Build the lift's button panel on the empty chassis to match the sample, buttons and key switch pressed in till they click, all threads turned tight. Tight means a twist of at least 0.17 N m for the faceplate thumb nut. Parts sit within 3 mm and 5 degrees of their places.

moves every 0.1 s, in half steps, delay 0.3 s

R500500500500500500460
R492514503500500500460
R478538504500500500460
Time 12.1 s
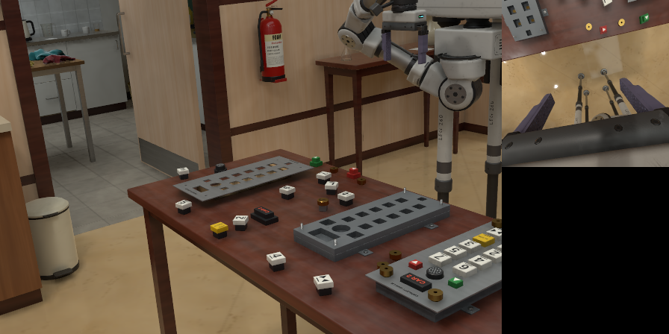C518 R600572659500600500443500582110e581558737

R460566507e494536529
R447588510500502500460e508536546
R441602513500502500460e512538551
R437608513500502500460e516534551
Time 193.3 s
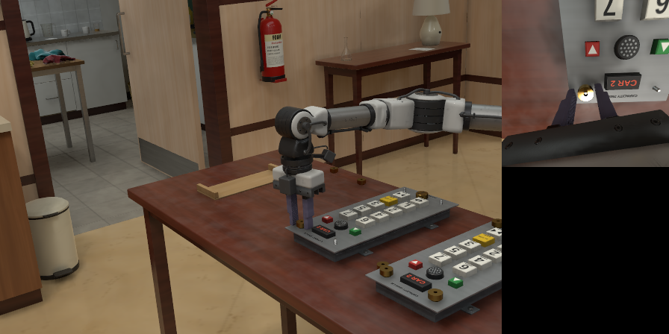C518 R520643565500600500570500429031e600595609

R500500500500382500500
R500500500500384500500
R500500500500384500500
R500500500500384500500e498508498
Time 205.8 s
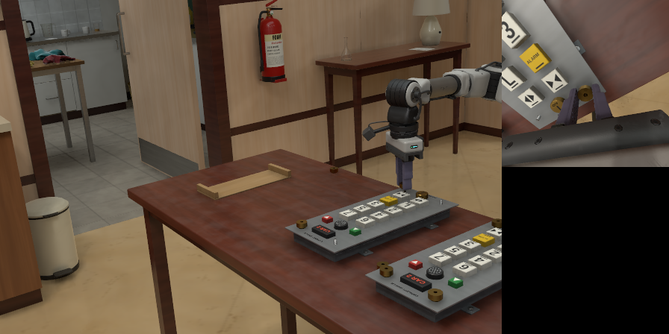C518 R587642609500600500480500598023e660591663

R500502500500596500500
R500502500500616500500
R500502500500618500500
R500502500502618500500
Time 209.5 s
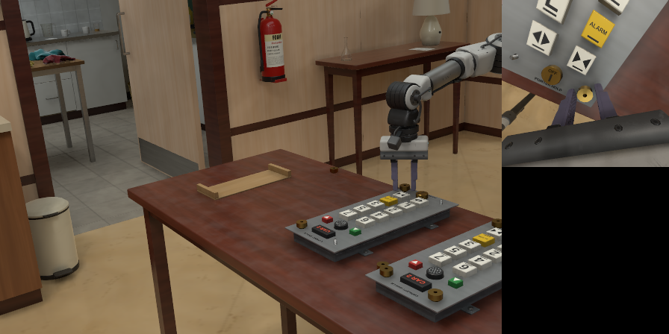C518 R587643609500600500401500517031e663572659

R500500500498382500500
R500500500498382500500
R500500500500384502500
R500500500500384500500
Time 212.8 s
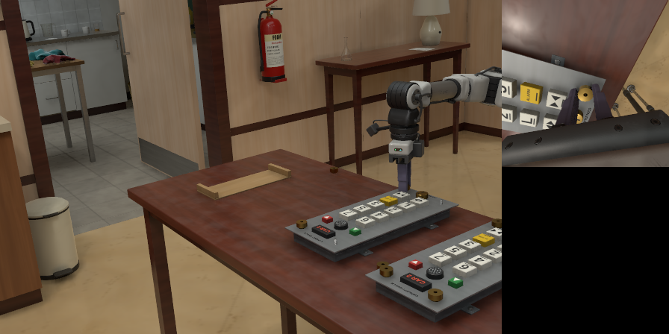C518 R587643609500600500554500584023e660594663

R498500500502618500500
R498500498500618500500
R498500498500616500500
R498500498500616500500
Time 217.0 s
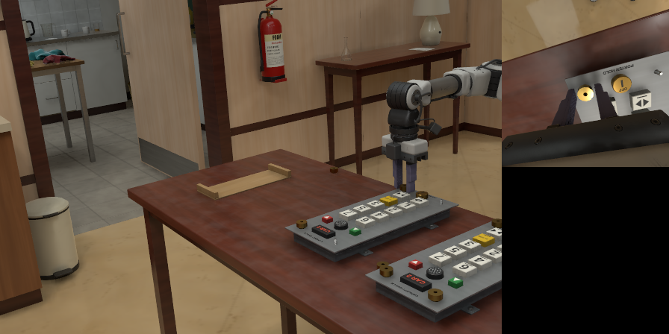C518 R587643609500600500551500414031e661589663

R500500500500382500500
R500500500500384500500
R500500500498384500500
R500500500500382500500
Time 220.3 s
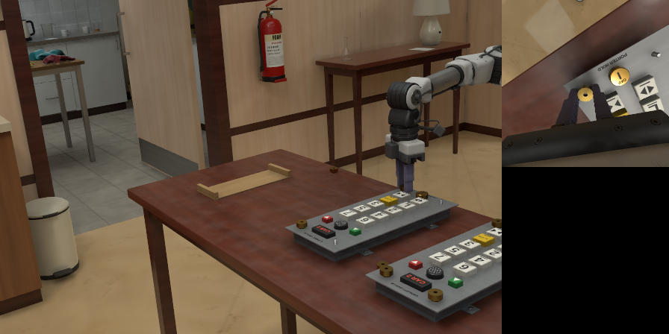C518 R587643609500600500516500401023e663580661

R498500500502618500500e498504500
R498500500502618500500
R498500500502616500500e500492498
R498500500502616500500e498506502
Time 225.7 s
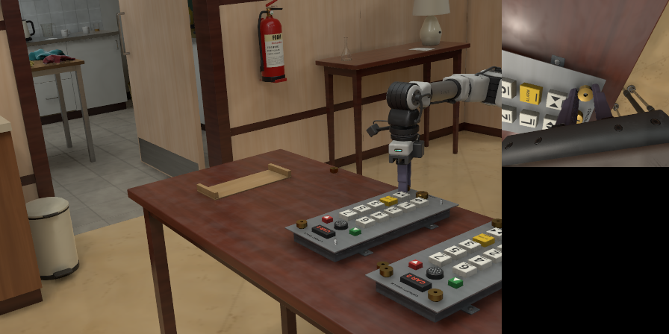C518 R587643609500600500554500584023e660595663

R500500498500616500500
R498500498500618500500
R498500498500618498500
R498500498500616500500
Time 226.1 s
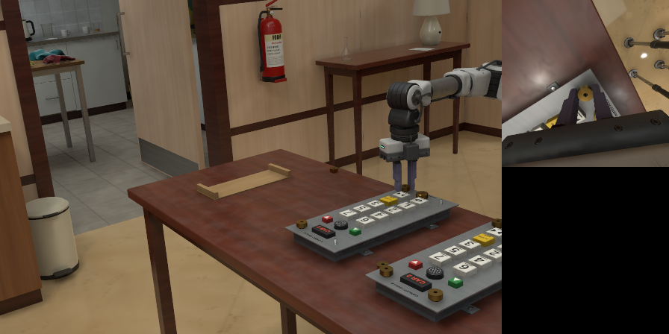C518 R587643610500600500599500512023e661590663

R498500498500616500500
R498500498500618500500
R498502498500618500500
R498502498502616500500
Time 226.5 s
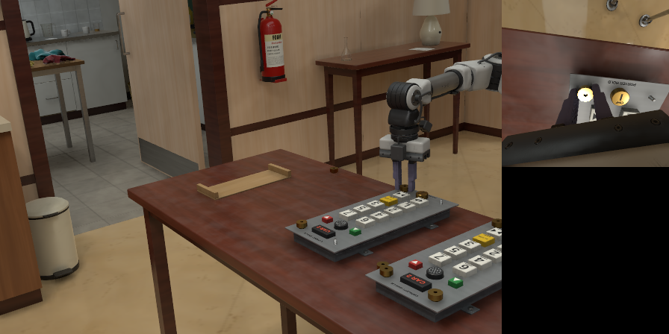C518 R587643609500600500573500432023e662585662

R498502500502616500500
R498502500500618500500
R498500500500618500500e501476492
R498500500502618500500e498502500
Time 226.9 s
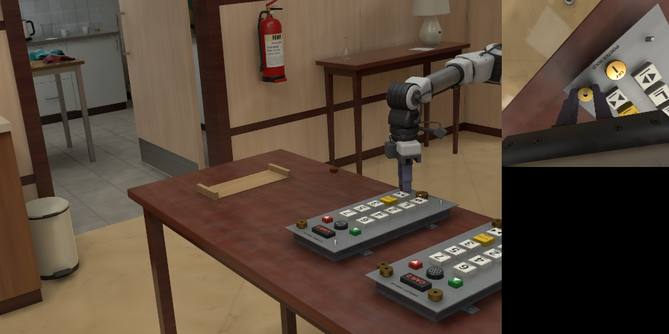C518 R587643609500600500495500400023e662578661

R498502500502618500500
R498502500502616500500e498494498
R498502500502616500500e498506502
R498500500502616500500
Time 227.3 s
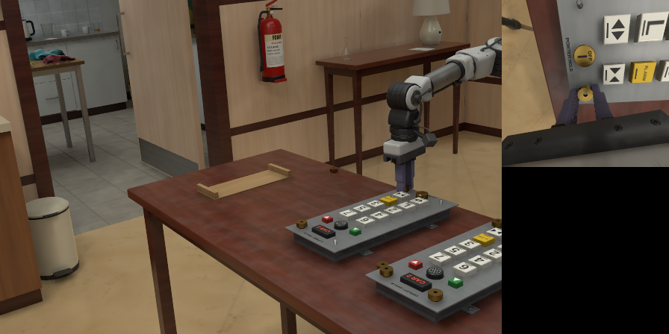C518 R587643609500600500420500440023e663574660

R498500500500592500500
R498500502500546500500
hold
hold
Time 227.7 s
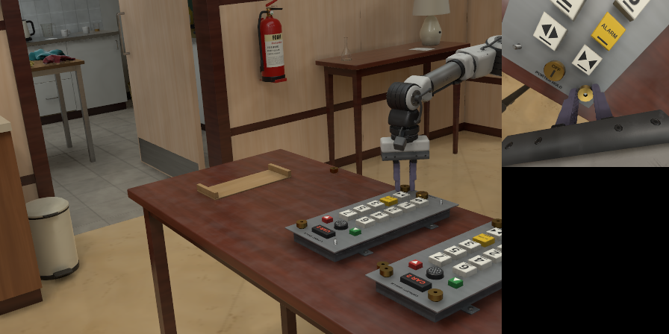C518 R587643609500600500402500520023e663573659

R500500500500500500510
R500500500500500500508
hold
hold
R500500500500490500500
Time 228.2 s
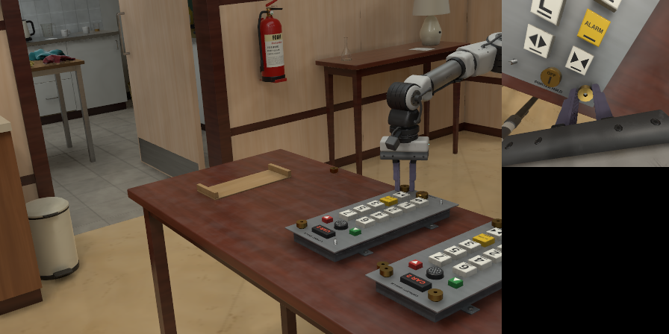C518 R587643609500600500405500532023e663571658

R500500500500450500500
R500500500500408500500e497534510
R498500500500388500500
R498502500500384500500
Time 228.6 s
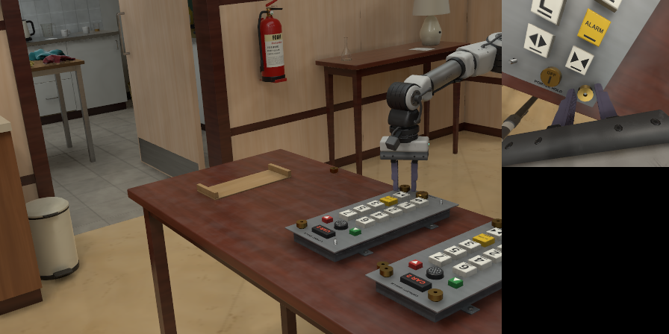C518 R587643609500600500404500529031e663571659

R500500500500384500500
R502500500500382500500
R500500500498382500500
R500500500500384500500
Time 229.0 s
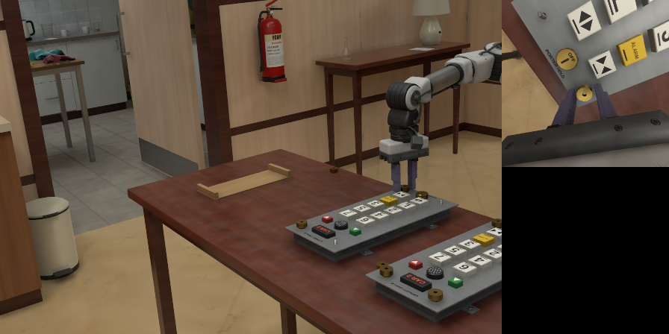C518 R587643609500600500411500455031e662578661

R500500500500384500500
R500500500500382500500
R500500502498382500500
R500500500498384500500
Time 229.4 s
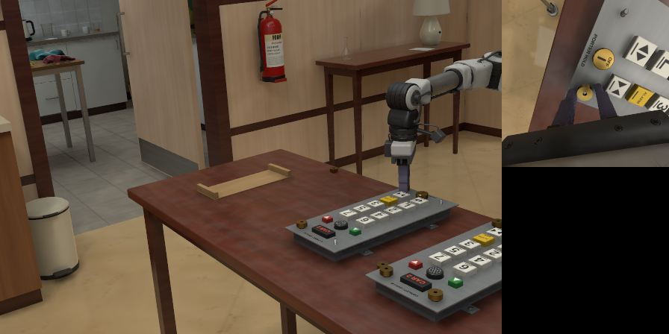C518 R587643609500600500477500403031e662584662

R500502500500384500500
R500500500500382500500e494528502
R500500500500382500500
R500500500500384500500
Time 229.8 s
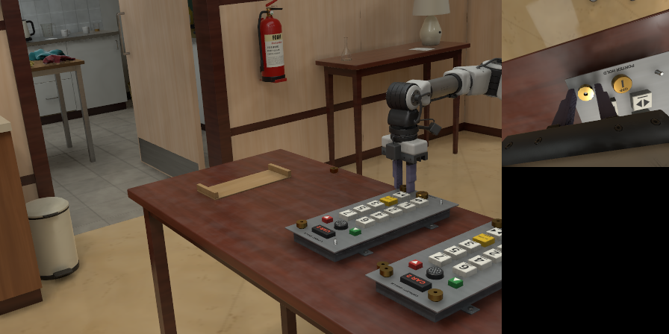C518 R587643609500600500560500420031e661589663

R500500500500384500500
R500500500498384500500
R500500500498382500500
R500500500500382500500
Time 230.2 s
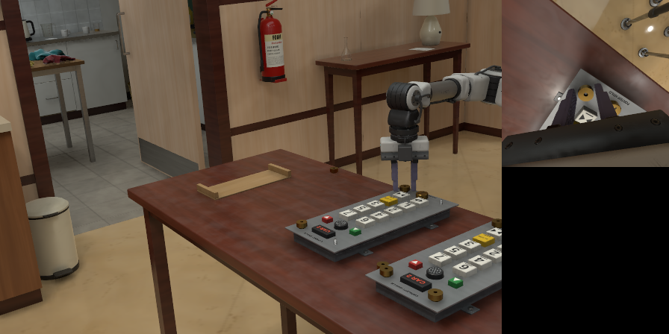C518 R587643609500600500600500494031e660594663

R500500500500384500500e500498500
R500500500500384500500e500482498
R500500500500384500500
R500500500500390500468
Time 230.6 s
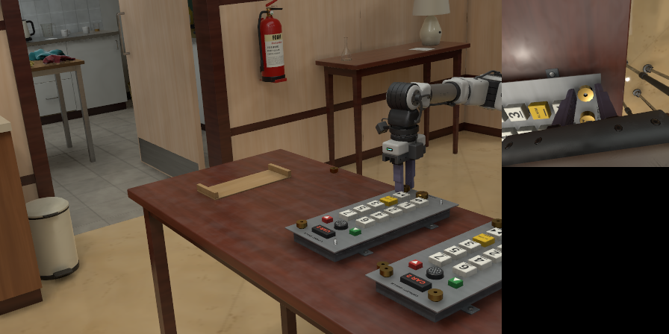C518 R587643609500600500568500573031e660598663

R500502500500430500500
R500500500
hold
R500500500500500500500
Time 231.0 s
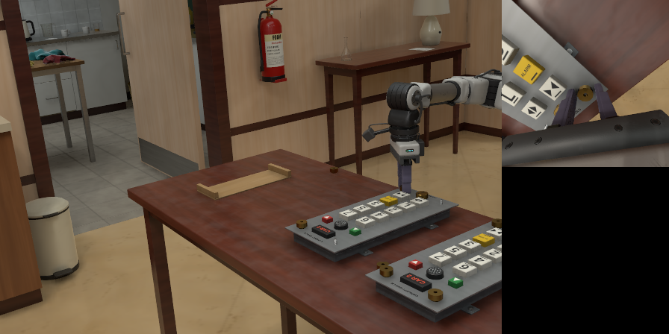C518 R587643609500600500490500600031e660597663

hold
R500500500500508500500
R500500500500550500500
R500500500500592500500
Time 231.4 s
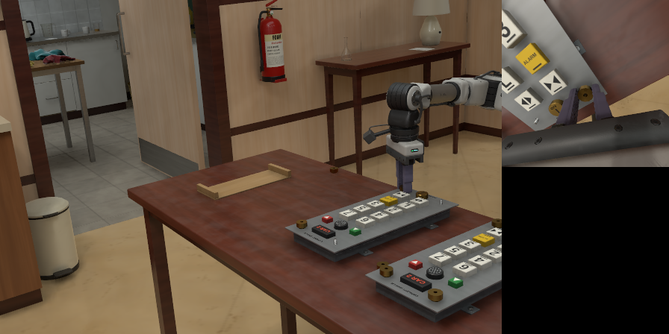C518 R587643609500600500479500598023e660598663

R500500500500612500500
R500500500500618500500
R500500500500618500500
R500500500500618500500
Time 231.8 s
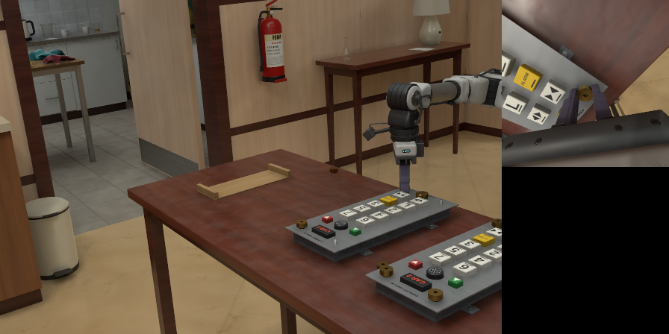C518 R587643609500600500525500597023e660596663

R500500500500618500500
R500500498500618500500
R498500498500616498500
R498500498500616498500
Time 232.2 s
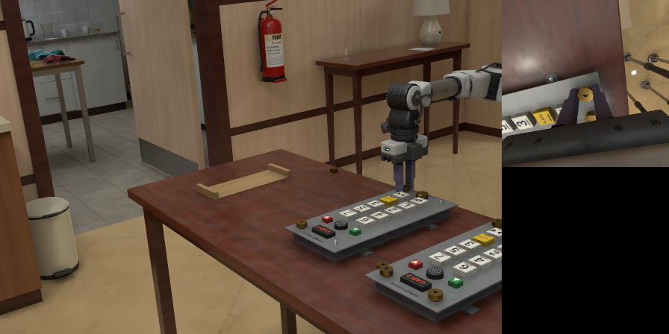C518 R587643609500600500590500543023e661592663

R498500498502618500500
R498500498502618500500
R498500498500618500500
R498500498500618500500
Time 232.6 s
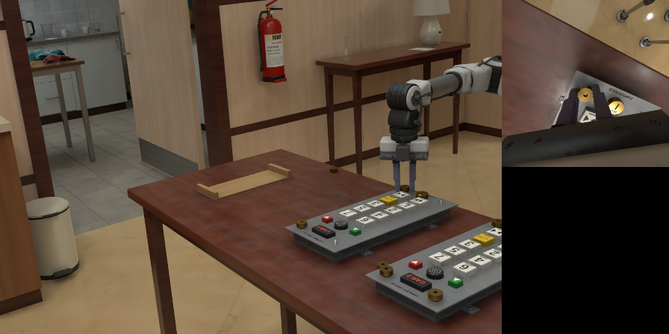C518 R587643609500600500591500458023e662587663

R498500500500618500500
R498500500500618500500
R498500500502618500500
R498500500502614500500
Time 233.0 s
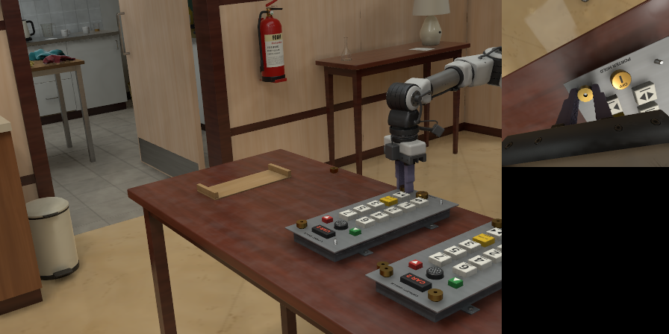C518 R587643609500600500526500403023e662580661

R498500500502602500500e499486494
R498500500502586500500e496512502
R498500500502566500500
R498500500502548500500
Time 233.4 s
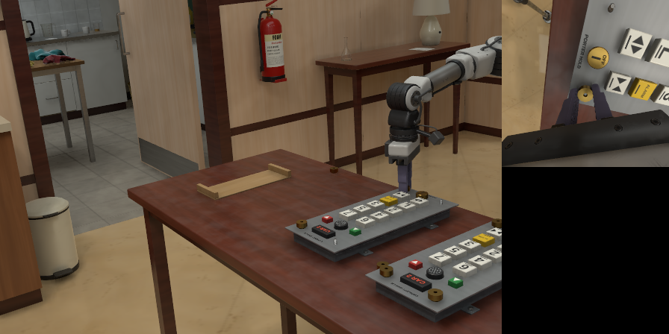C518 R587643609500600500444500417023e663573659

R498500500500534500500
R498500500500524500500
hold
hold
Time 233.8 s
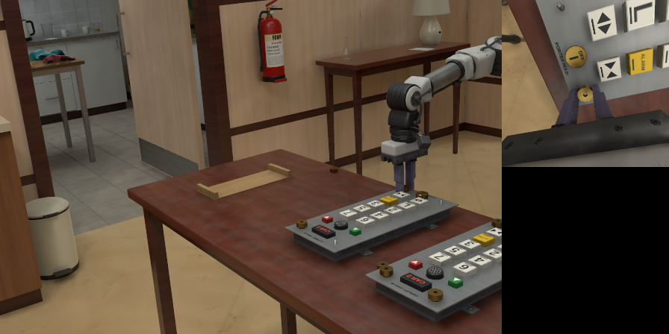C518 R587644609500600500414500449023e663574659

hold
R498498500500502500510
R498498500500502500508
R498498502
R500500502
R500484500
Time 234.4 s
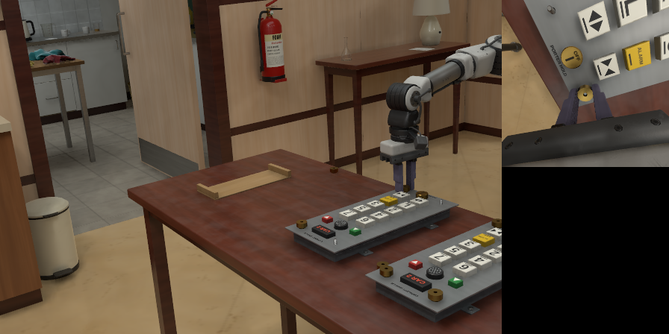C518 R587644609500600500410500456023e663573659

R500456500500498500500e506496499
R495440482500482500511e490504499
R482444447500454500500
R469462418500430500500
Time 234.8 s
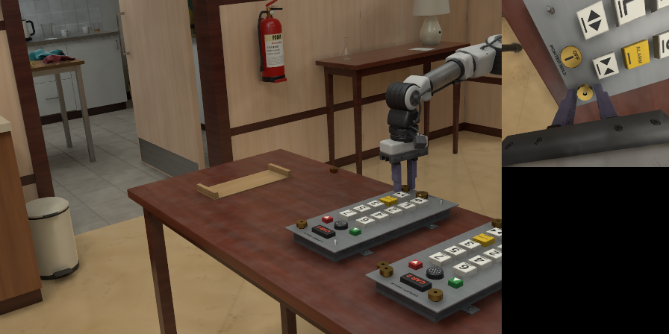C518 R587642610500600500410500456031e663572659

R464484403500416500500
R461496397500410500500
R459500395498410500500
R461502393498410500500
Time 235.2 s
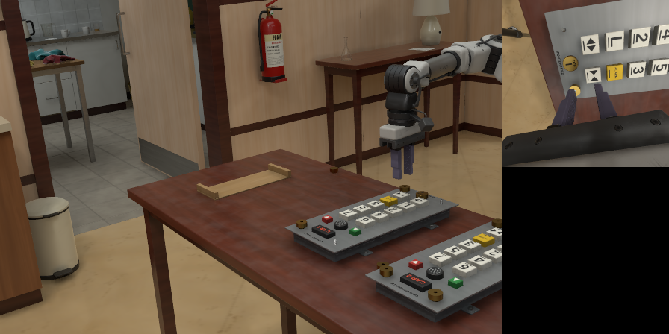C518 R583631599500600500428500431031e655572656

R461502395500410500500
R461500395500410500500
R461500395498410500500
R459500395498410500500
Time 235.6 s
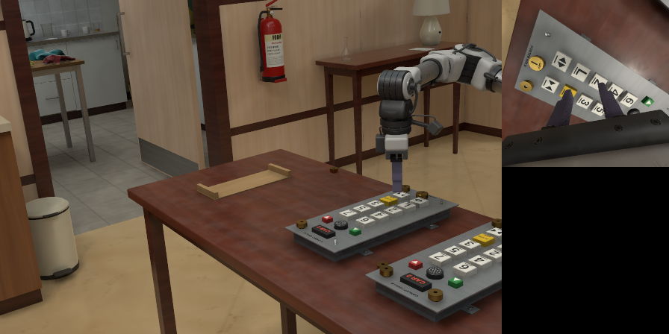C518 R575630577500600500487500401042e634575647

R459500395498410502500
R461502395498410502500
R461502395498410500500
R466510405500418500500
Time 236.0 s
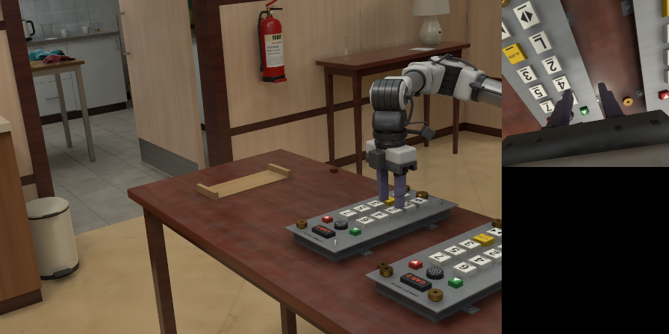C518 R567630553501600500552500415042e615579631

R472526424500434502500
R482540451498458502500
R490550479498480500500
R498542496
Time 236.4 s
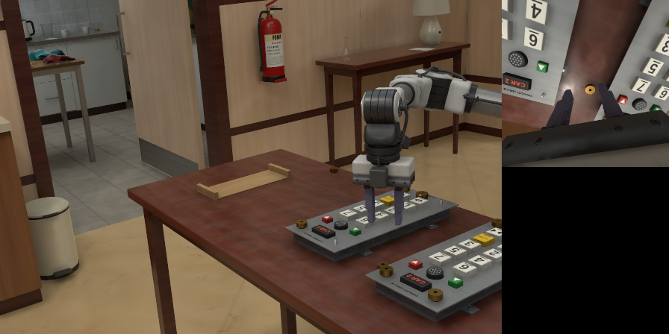C518 R560631531501600500593500464042e602583611

R500520500
hold
R500500500
hold
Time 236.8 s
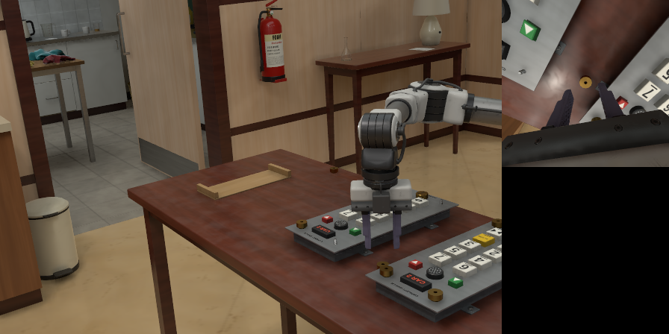C518 R557640524500600500599500483042e599588605

R500508500
R500522500
R500534500
R500536500
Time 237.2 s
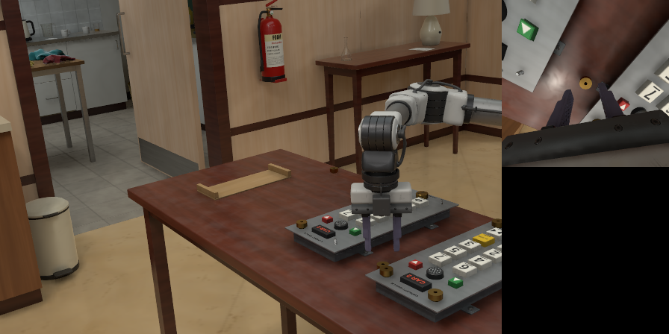C518 R557641524500600500599500483042e599588605

R502534500
R502530500
R500520500
hold
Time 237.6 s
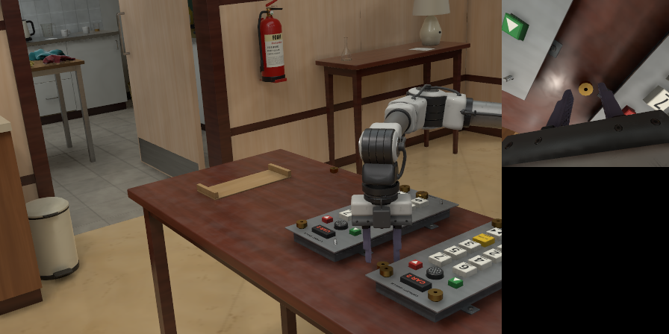C518 R557648524500600500599500483042e599591606

hold
R500500500500500500474
hold
hold
hold
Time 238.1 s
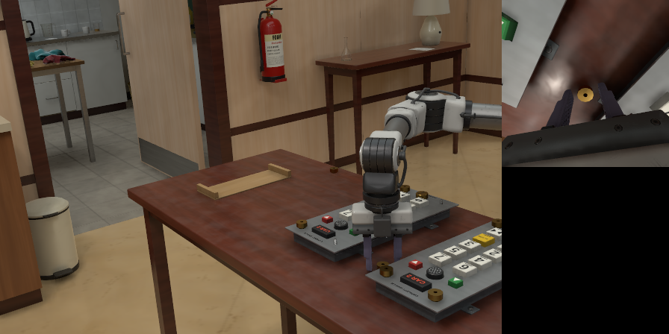C518 R557652524500600500599500483042e599593606

hold
hold
hold
R500500500500500500504
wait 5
R500476500
R498446500
R498414502500498500500e504468498
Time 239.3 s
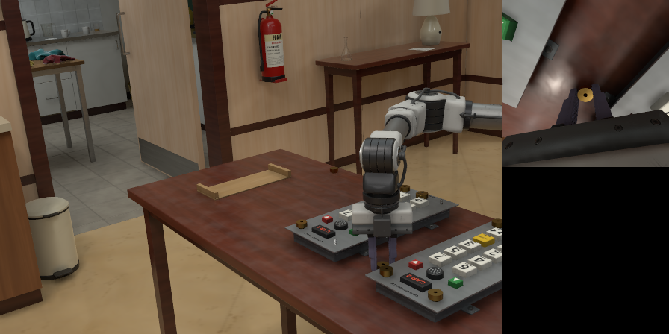C518 R557652524500600500599500483023e599594606

R496402504500490500500e503460492
R487426511500462500500
R477462518500434500500
R472488522500420500500
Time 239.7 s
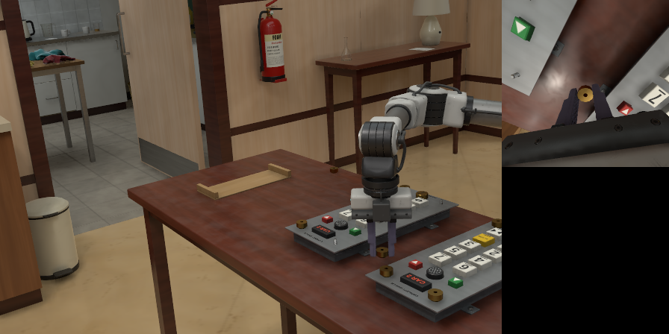C518 R557641524500600500599500484023e599589606

R472498524500418500500
R472500522500418500500
R472500522500418500500
R472500522500418500500
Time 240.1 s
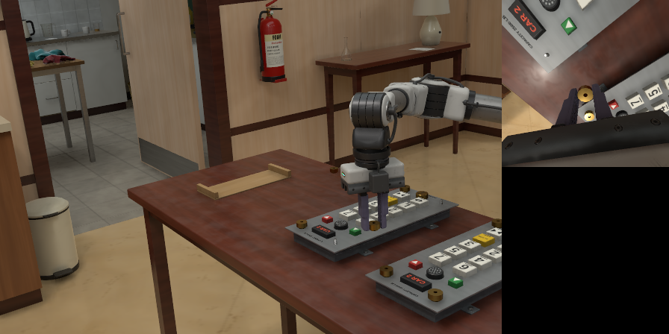C518 R553631528500600500597500525023e600586605

R472500524500418500500
R472500524500418500500
R472500522500418500500
R472500522498416500500
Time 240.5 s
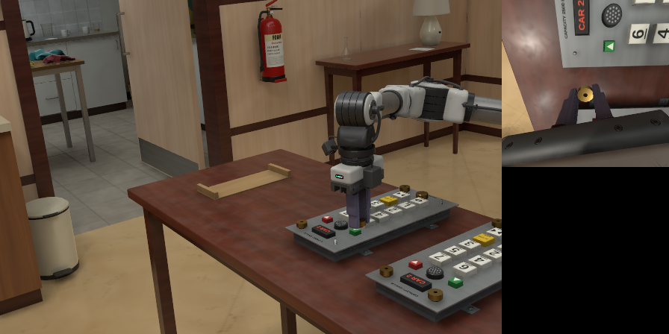C518 R547630533500600500565500576023e599587606

R472502522498418500500
R474512522500428500500
R479522516500440500500
R489536509500464500500
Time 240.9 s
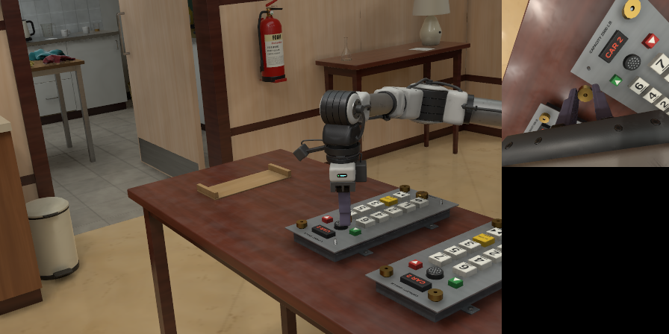C518 R541630538500600500509500600023e599589606

R496540504500486502500
R498526500500496502500
R500508500500498500500
hold
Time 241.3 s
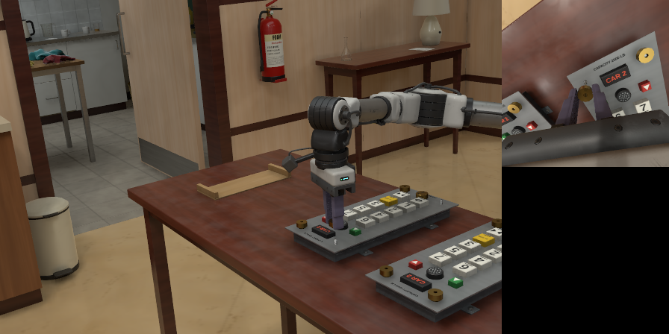C518 R536635541500600500466500594023e599592606

hold
R502504498
R502506498
R502508498
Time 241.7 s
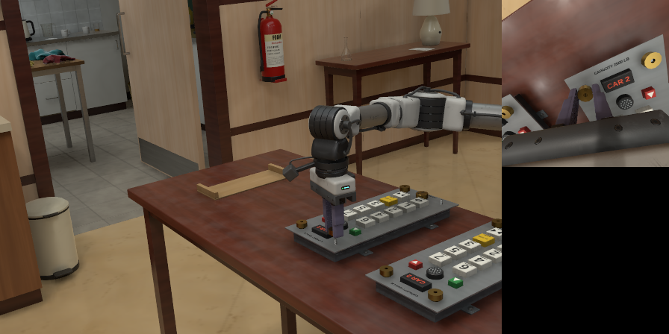C518 R536638541500600500464500593023e599593606

R500510498
R500512500
R500514500
hold
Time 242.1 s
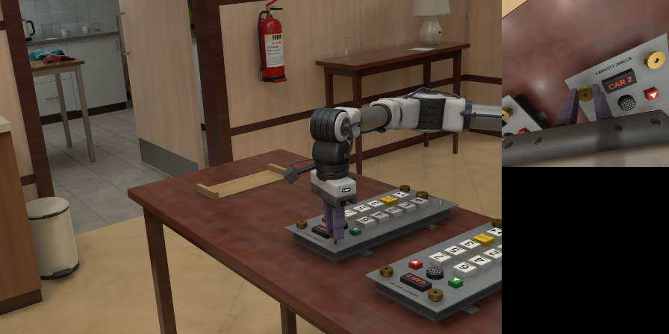C518 R536640541500600500464500593023e599594606

hold
hold
R500500500500548500500
R500502500500596500500
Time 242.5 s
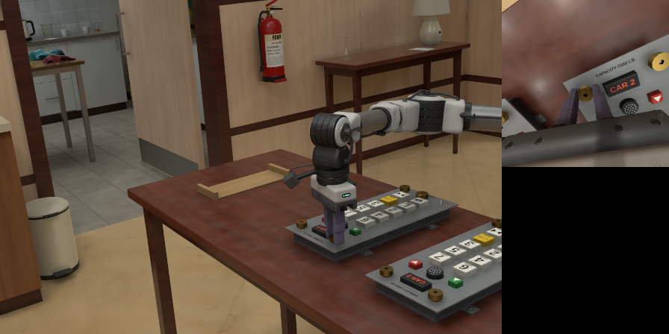C518 R536642541500600500465500594023e599595607

R500502500500616500500
R500502498500618500500e498506498
R500502498502616500500
R500502498502616500500
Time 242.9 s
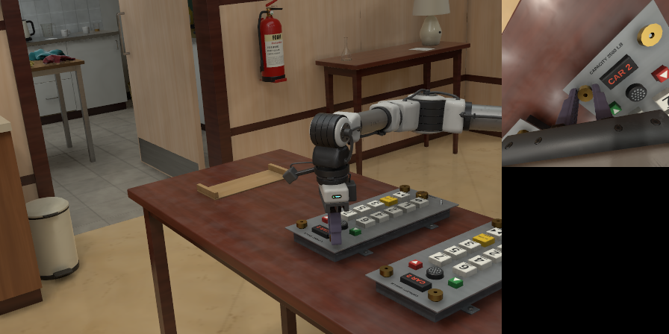C518 R536642541500600500509500600023e599595607

R500502498500618500500
R500502498500618500500
R500502498500616500500
R500502498500616500500
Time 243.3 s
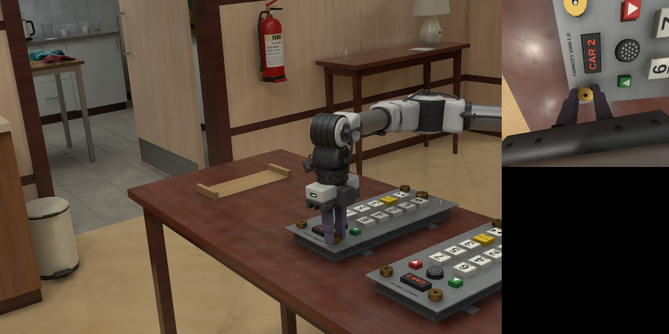C518 R536642541500600500582500557023e599595607

R500502498502618500500
R498502498502618500500
R498502498500616500500
R498502498500616502500
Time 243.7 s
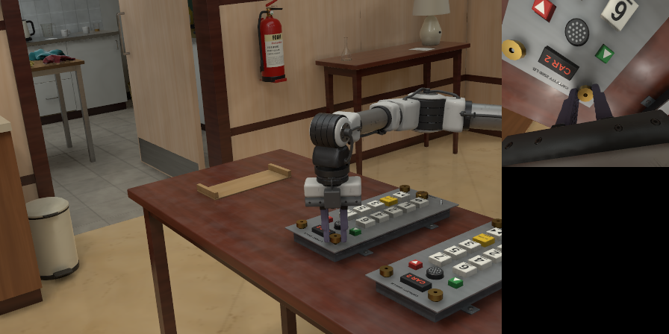C518 R536642541500600500596500474023e599594607

R498502498502618502500e498502496
R498502498502618500500
R498502498500616500500
R498502498500616502500
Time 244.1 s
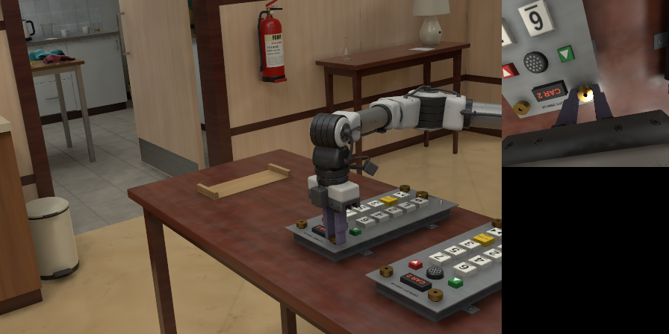C518 R536642541500600500542500409023e599593607

R498502498502618502500
R498502498502618500500
R498502498502618500500
R498502500502616500500
